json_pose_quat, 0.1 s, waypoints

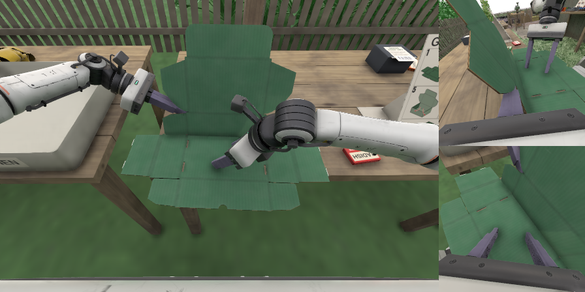R 450 -21 819, 35 39 -85, 74 -67 0, 76. L 574 102 865, -7 -86 -50, -100 9 -1, 0. Base. Head 0 53. Camera 143 1 1262, 61 0 -80, 0 -100 0
{"right": {"position": [0.450, -0.021, 0.819], "rotation": [0.110, -0.879, -0.393, -0.247], "gripper": 0.076}, "left": {"position": [0.574, 0.102, 0.865], "rotation": [0.367, 0.583, -0.640, 0.339], "gripper": 0.000}, "base": [0.000, 0.000, 0.000], "head": [-0.001, 0.921]}

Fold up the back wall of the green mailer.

{"right": {"position": [0.446, -0.021, 0.803], "rotation": [0.109, -0.880, -0.400, -0.234]}, "left": {"position": [0.546, 0.092, 0.877], "rotation": [0.378, 0.569, -0.651, 0.330]}}
